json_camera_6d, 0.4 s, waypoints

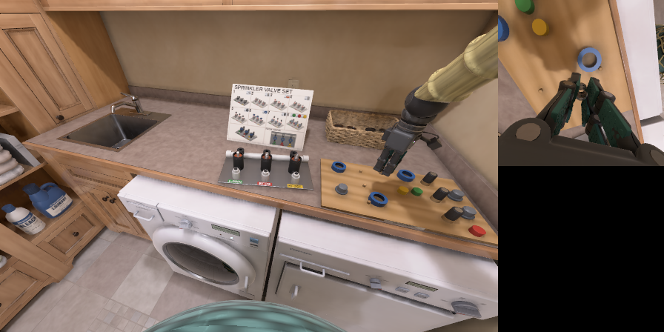R 470 5 628, 0 77 64, -81 38 -45, 14. Base. Camera 558, 0 -76 -65
{"arm": {"position": [0.470, 0.005, 0.628], "rotation": [0.583, 0.519, -0.625, -0.812, 0.377, -0.445], "gripper": 0.014}, "base": [0.000, 0.000, 0.000]}

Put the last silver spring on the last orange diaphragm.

{"arm": {"position": [0.371, -0.024, 0.645], "rotation": [0.882, 0.303, -0.361, -0.471, 0.564, -0.678], "gripper": 0.000}, "base": [0.000, 0.000, 0.000]}
